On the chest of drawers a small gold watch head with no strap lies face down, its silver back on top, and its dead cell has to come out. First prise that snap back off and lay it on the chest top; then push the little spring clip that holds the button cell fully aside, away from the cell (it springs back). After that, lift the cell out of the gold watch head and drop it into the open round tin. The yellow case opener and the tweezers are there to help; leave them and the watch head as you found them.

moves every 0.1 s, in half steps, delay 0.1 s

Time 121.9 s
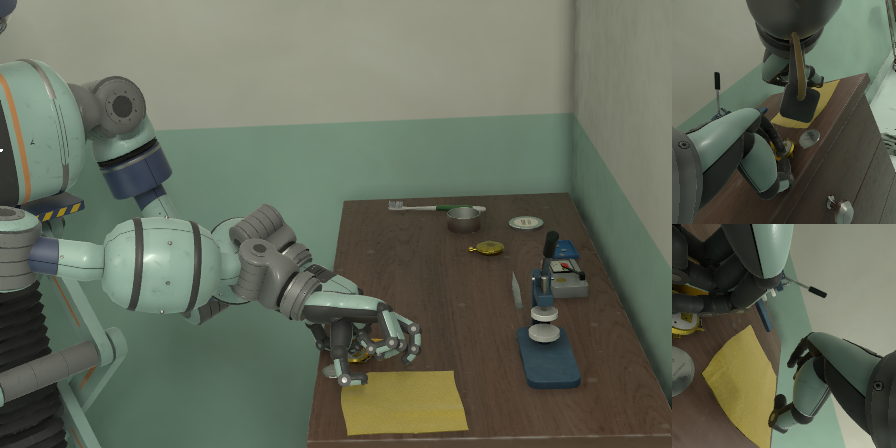C522 R509664532535575444593467514029t516517607i516578608m506543574r490540566e390615539 L496674568524596485420528552003t518466606i518440608m506456575r490460566e431682648

L499502502t500500499i500501499m500500499
L498502501501500502500t501498498i501503497m500500497r500500498
Lt501497498r500500497
Li501504499m500500497r500500497
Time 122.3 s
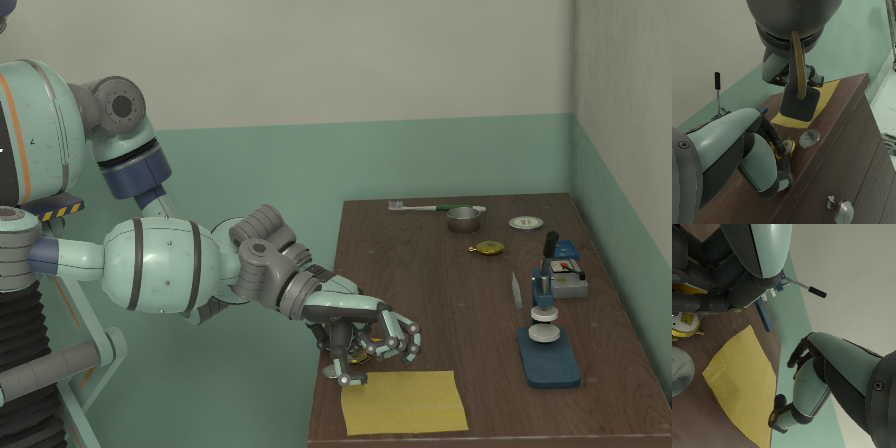C522 R509664532535575444593467514029t516517607i516578608m506543574r490540566e390615539 L496674568524596485419528552002t517465606i518442607m507456573r490460566e431682648

L499500502m500500497r500500497
Lm500500497r500500497
Lm500500497r500500497
hold
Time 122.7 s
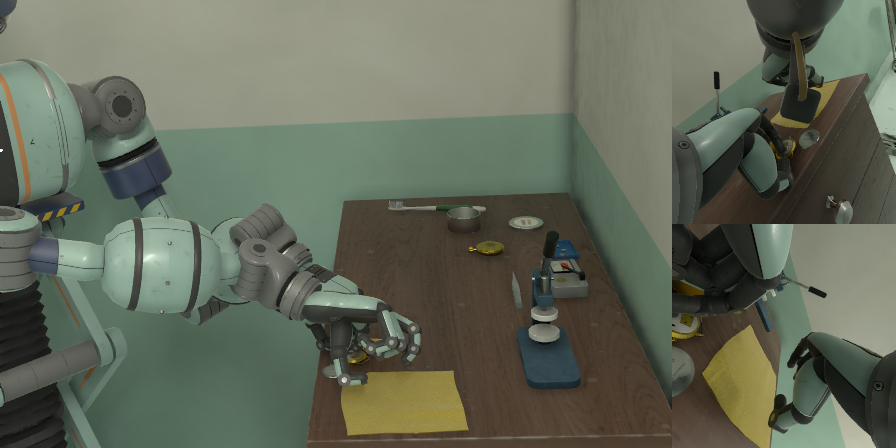C522 R509664532535575444593467514029t516517607i516578608m506543574r490540566e390615539 L496674568523596485419527552002t518465606i519442608m507456569r490460561e431682648

Lm500500497r500499498
hold
hold
Lt501494497i501505497m500500498r500499498
Lt501493497i501506497m500499498
Lm500499498
Li501507497r500499499
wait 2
